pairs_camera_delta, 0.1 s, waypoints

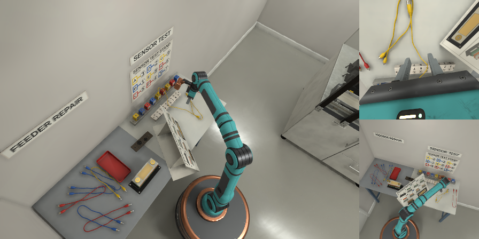R 67 -141 1506, -28 57 77, -31 71 -63, 44. Camera 1339, 15 -51 -85

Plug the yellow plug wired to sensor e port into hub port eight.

position x=+26 y=+21 z=+12 rotation rx=-3.4 ry=+14.1 rz=-2.3
